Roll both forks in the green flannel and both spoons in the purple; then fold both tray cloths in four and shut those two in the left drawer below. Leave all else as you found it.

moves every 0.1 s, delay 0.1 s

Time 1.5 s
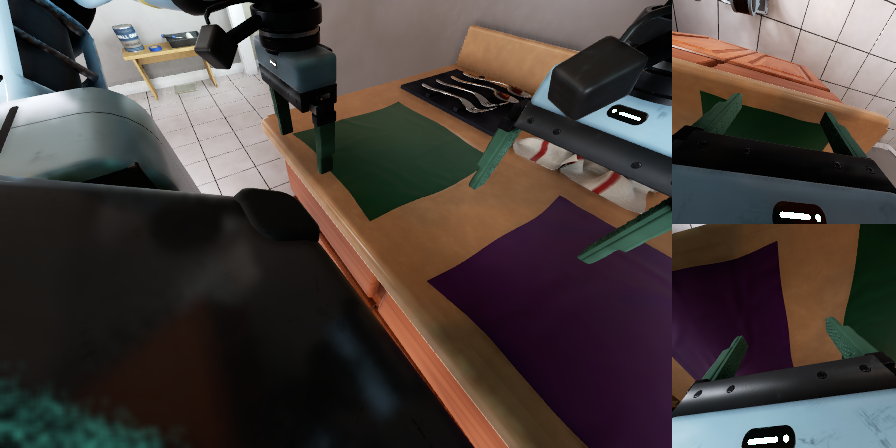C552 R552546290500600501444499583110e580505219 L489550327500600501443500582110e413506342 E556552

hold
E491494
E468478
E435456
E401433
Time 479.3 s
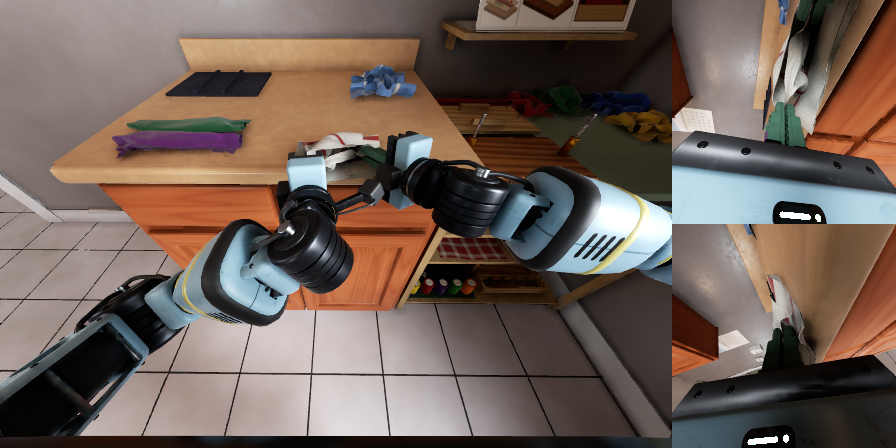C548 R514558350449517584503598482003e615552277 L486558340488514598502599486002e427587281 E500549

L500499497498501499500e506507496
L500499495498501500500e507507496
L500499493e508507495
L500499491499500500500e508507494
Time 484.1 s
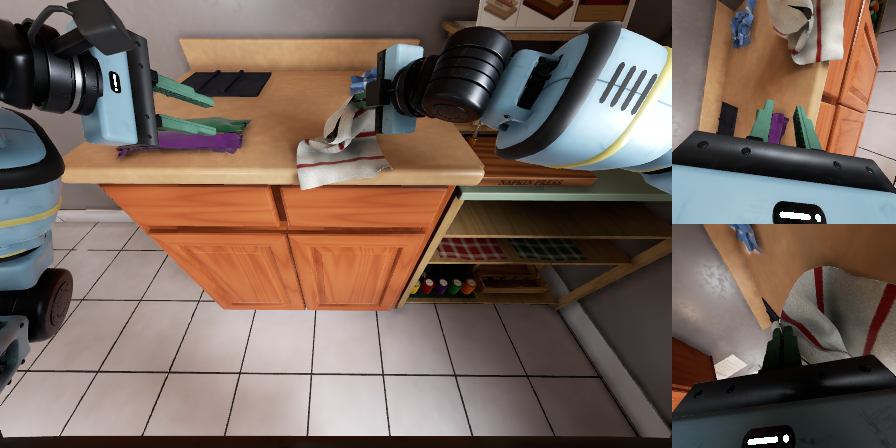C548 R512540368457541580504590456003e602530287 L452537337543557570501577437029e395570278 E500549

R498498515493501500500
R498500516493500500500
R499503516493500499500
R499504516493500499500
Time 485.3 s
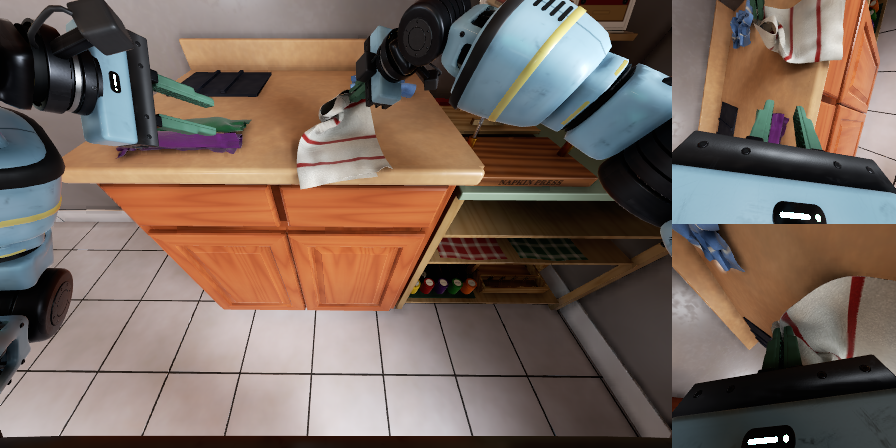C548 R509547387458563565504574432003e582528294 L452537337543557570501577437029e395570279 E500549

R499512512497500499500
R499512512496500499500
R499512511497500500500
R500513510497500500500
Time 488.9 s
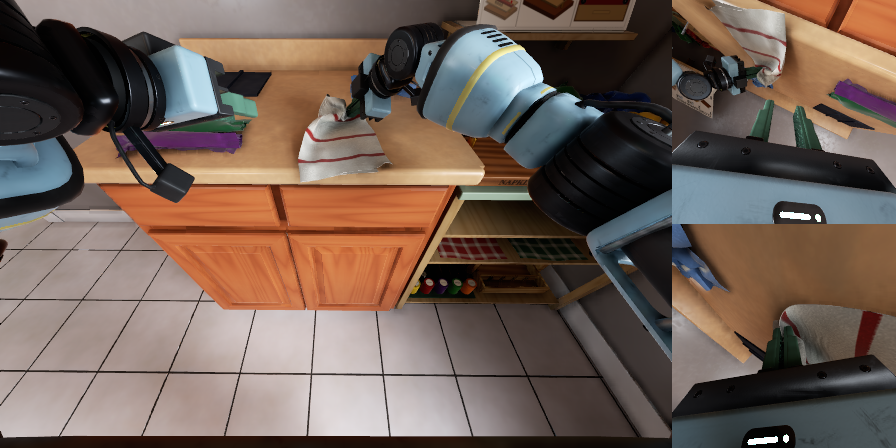C548 R509558396459568560505568427003e569533296 L467533333530545584404514526029e388550280 E500549

L507505496516516535500e493483497
L505505495515515534500e492482496
L504506495514515533500e492484495
L503506496513514533500e493486496
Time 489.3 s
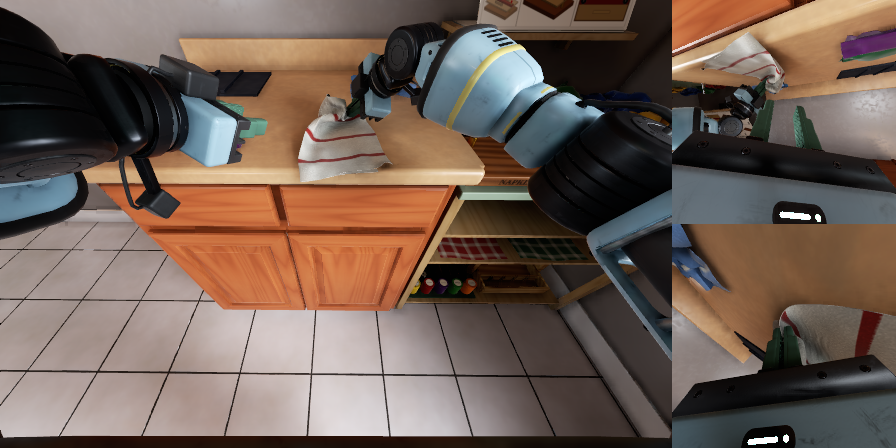C548 R509558396459568560505568427003e569533296 L469535331527541587421458544029e385543279 E500549

L502507496512513531500e495487496
L501507496511512529500e493487495
L500507496510512527500
L500506497509511525500
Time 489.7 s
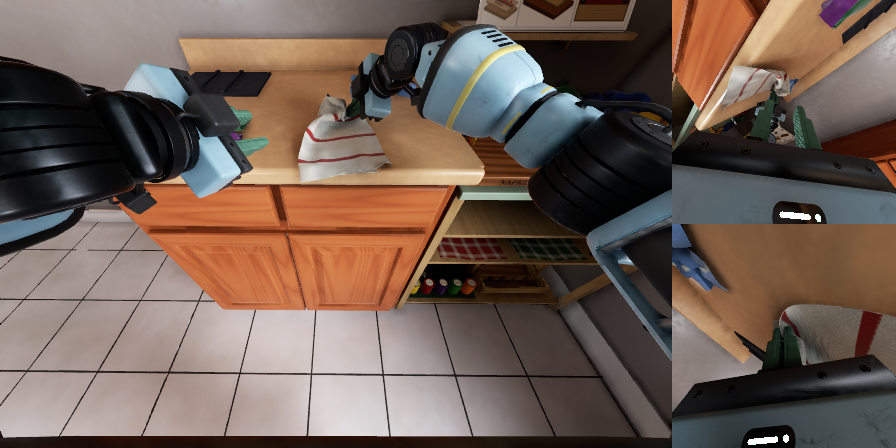C548 R509558396459568560505568427003e569533296 L470538330527538589456423546029e382538277 E500549

L499506497507509523500e495491496
L499506497507507520500e498490497
L499505497506506516500e498493497
L499504498504506513500e496495496
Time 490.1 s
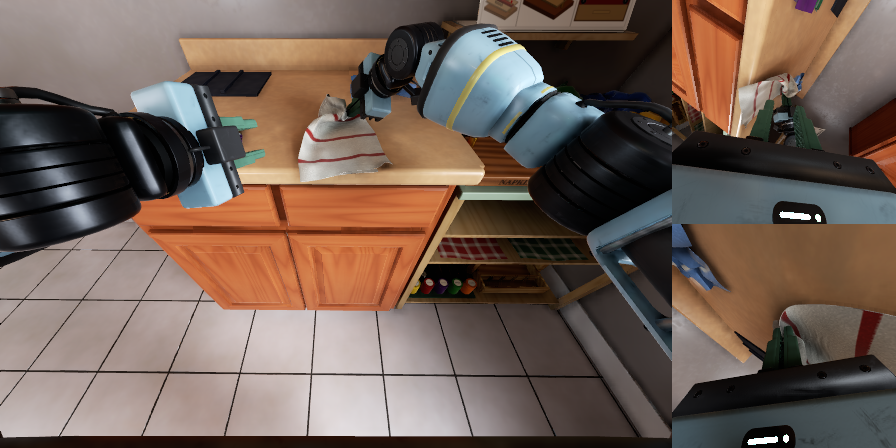C548 R509558396459568560505568427003e569533296 L470541328526536590487409540029e381534275 E500549

L499503499503504510500
L499502499502503507500
L500501499501502504500
L500501500
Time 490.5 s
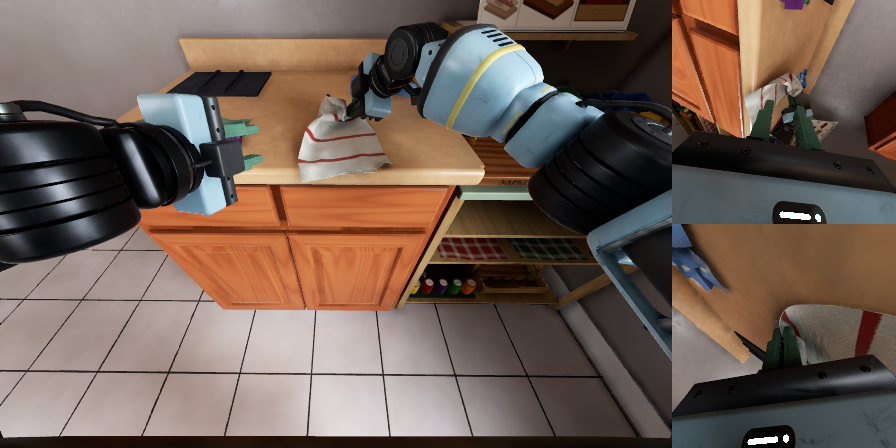C548 R509558396459568560505568427003e569533296 L469542328526536589500407538029e380533274 E500549

hold
hold
R500500500500499500505
R500499500 L501501500
R500498500499500500516 L502503500500500500504
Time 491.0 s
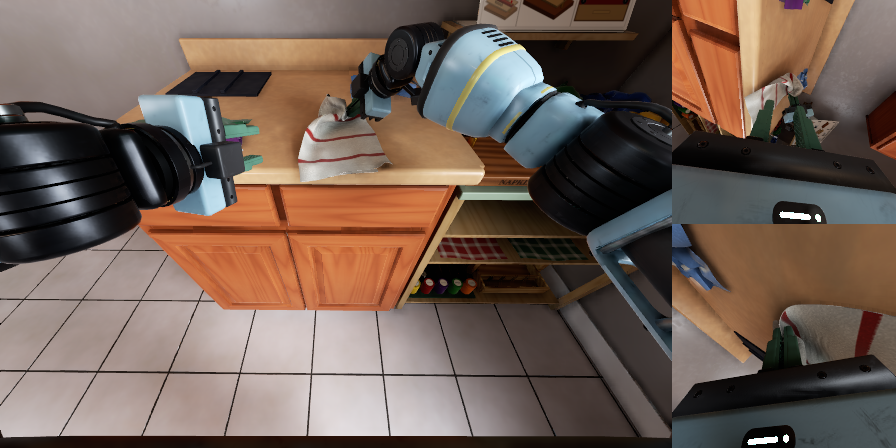C548 R509558396458568560505568427005e569533296 L470542328526536589500407538029e380534274 E500549

R501496499e500494500 L503505500
R502494498500500499505e504494498 L505507500501500500504
R504492496501499499500e509495498 L506508500
R504489493502499500503 L507509500502500500500
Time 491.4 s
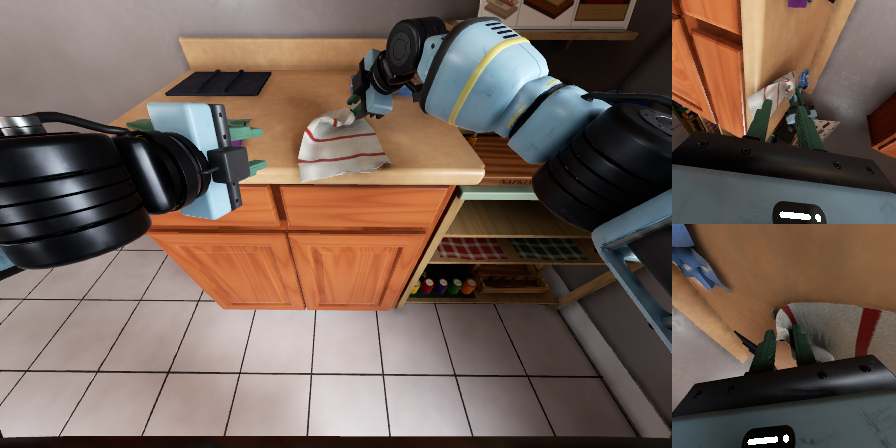C548 R509556396459569560506568427024e570531296 L471545328526536590500407537034e382535276 E500549

R507488490 L507511500
R507486488502501500503 L507511500502500500503
R509483484504502500500 L507510501
R511482479505503499500 L507511500502500499500
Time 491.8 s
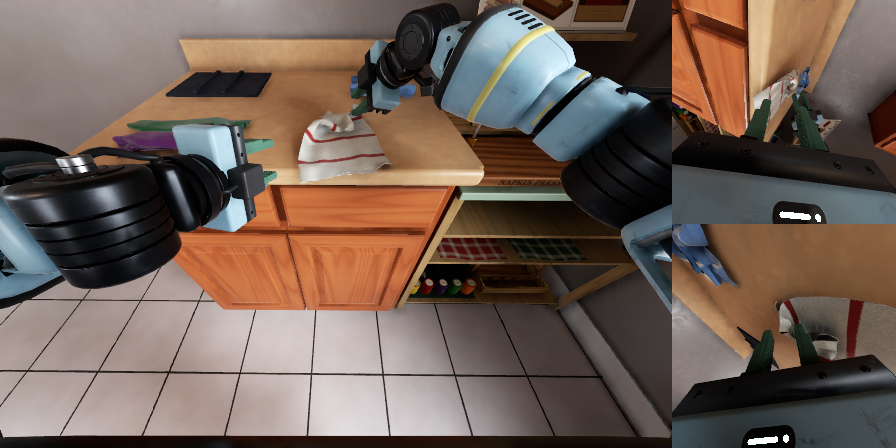C548 R512551391459566563505570429030e581529294 L474549328526533591500406535037e385539278 E500549

R513480475506504499500 L507510500
R513480473507505499505e535486486 L507510500502500500503
R513482471508505499500 L508510501
R512483469508505498500 L507510501501500500500
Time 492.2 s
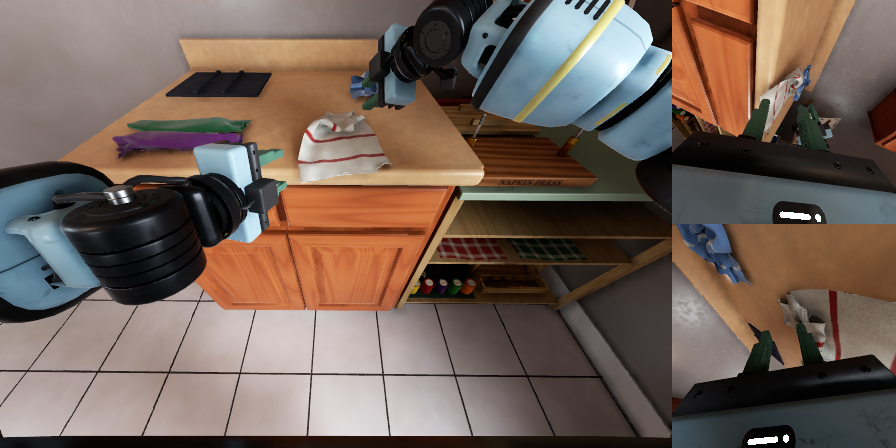C548 R518542380465560572502577437035e595523289 L477554328526531591500405532040e388542281 E500549

R510488467507504498500 L507509501501500500500e508503505
R507493466507503499500 L506509500
R505500464507502499500 L506507501
R502503463507501499504 L505507501
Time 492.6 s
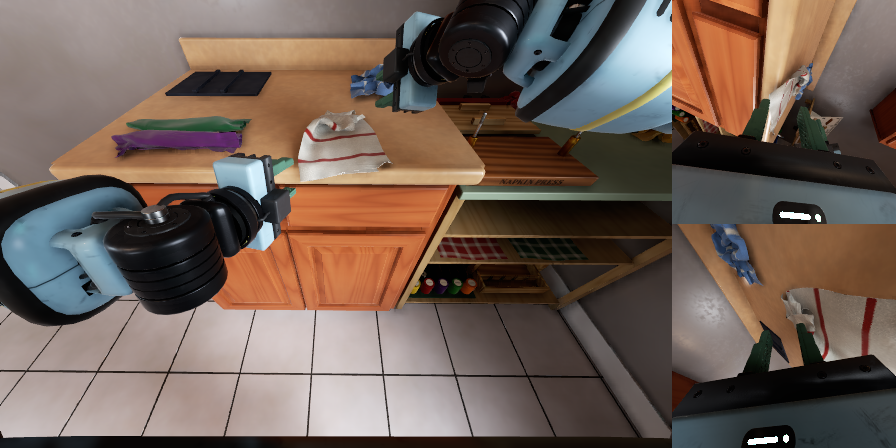C548 R522537365470551580500584446035e606522283 L480557328526530592500405531040e390544283 E500549

R501507463507501499500e517503490 L505506501
R501508463507502499500e513503492 L505506501
R500509464507502499500e511505494 L505505501
R499511467507501499500e508508497 L505505501
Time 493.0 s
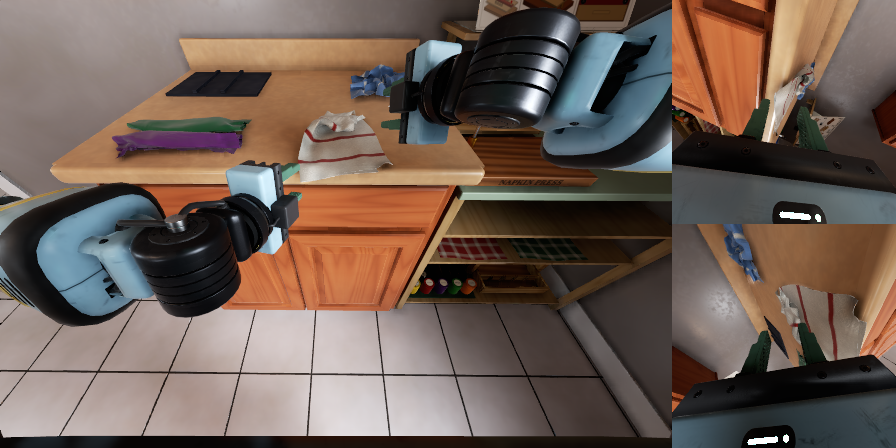C548 R523540349473542586500590456039e612524279 L483560329526530592500405531040e392546284 E500549

R498513471506501499500e504508499 L504504502e503501502
R496516475505501500500e500509502 L503503502e502503501
R494520480504500500500 L501503502e503502501
R494521483503500499500 L501502503
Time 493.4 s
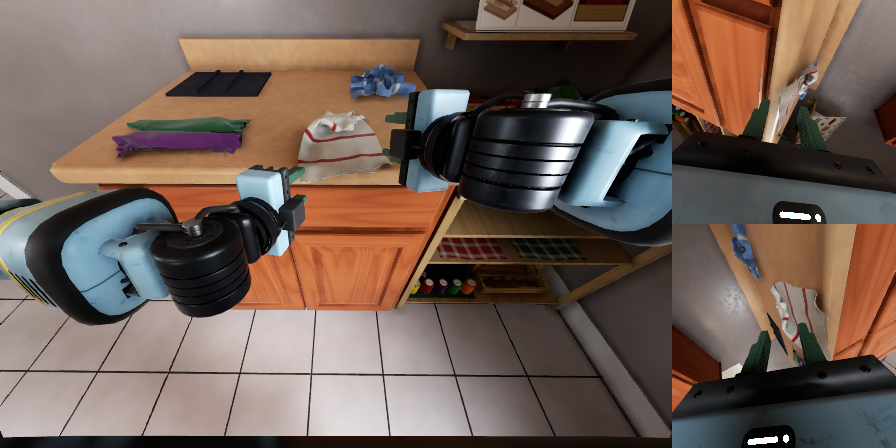C548 R522546337474534590500593464039e613529280 L484562330526530592500405531040e394547285 E500549

R494521485502500499500 L501501503
R494518487503500500500 L501500502
R495516490
R496512493501500500500 L500501501
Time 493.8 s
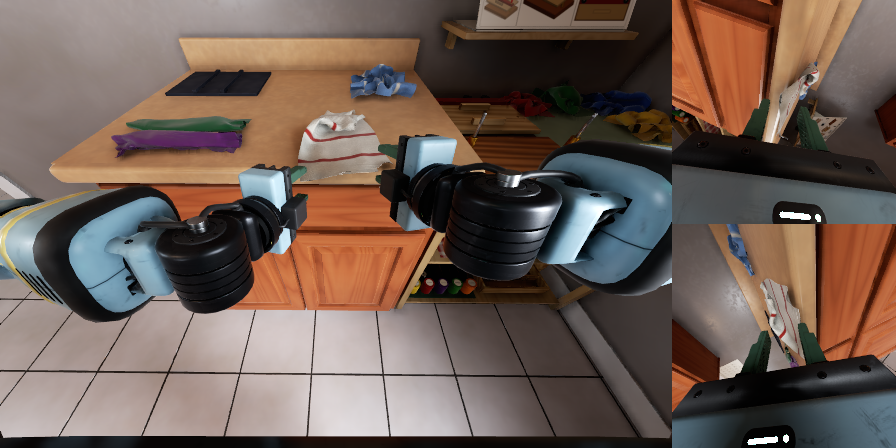C548 R519554331474531592500595468039e610534282 L484562331526530592500405531040e394547285 E500549

hold
R499502499
hold
hold
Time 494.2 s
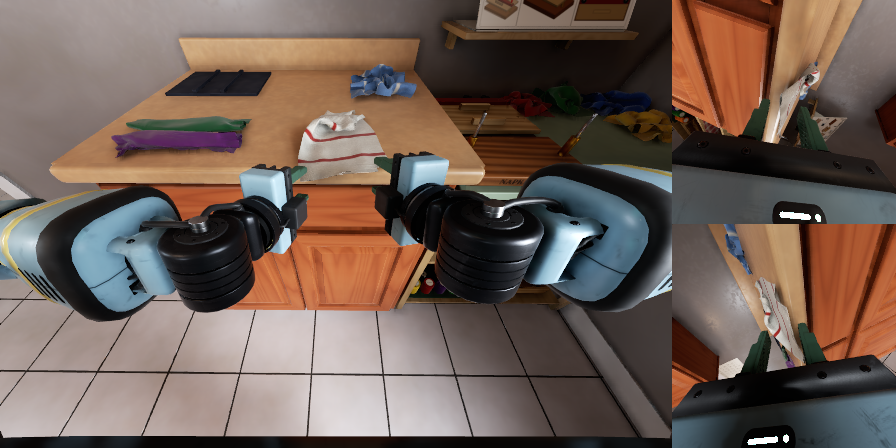C548 R518556329474530592500595469039e609535283 L484562331526530592500405531040e394547285 E500549

L500500501
L500500502
L501501503
L501502505
L501502505
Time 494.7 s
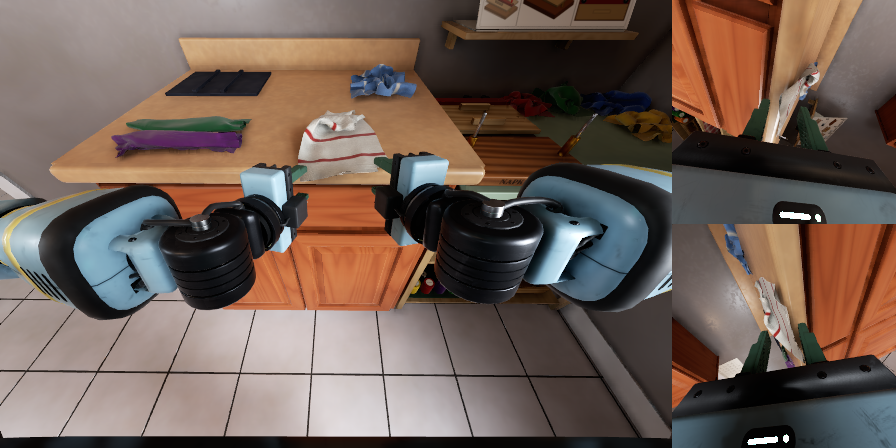C548 R518556329474530592500595469039e609535283 L485563332526530592500405531040e394547285 E500549

L501501505
L501501505501499500500
L501502506
L501502506
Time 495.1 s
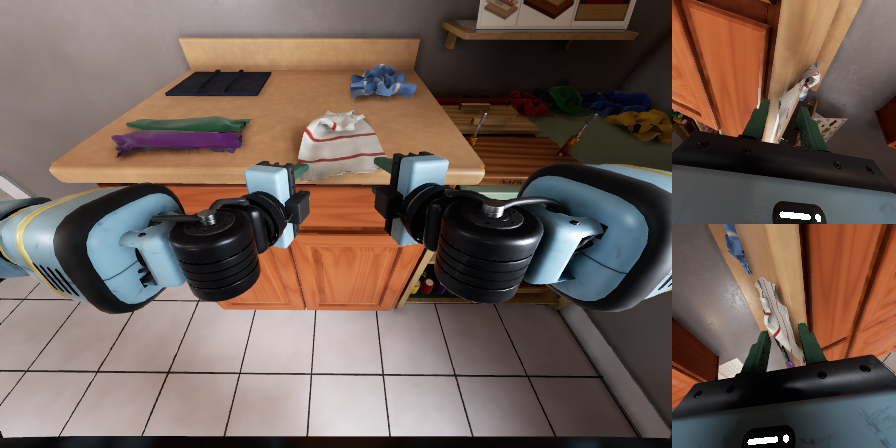C548 R518556329474530592500595469039e609535283 L485563334525529592500405530040e395548285 E500549

L501501505
L500501505
L501501505
L501501506
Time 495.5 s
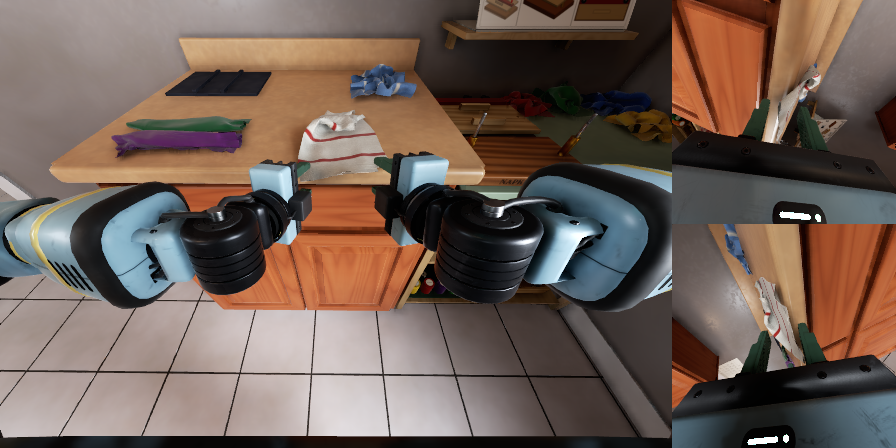C548 R518556329474530592500595469039e609535283 L485564337525529592500405530040e395548285 E500549

L501501506
L501501506
L501500505
L501500505
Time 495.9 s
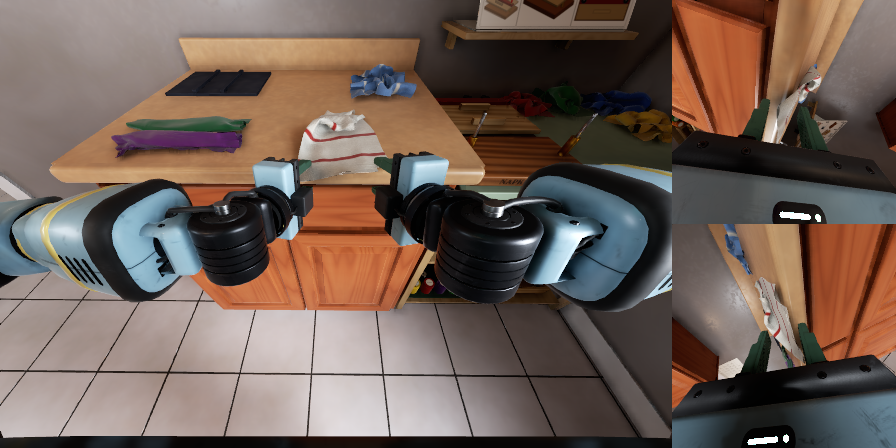C548 R518556329474530592500595469039e609535283 L486564339525529592500405530040e396548286 E500549

L501500506
L501500505
L501500504
hold
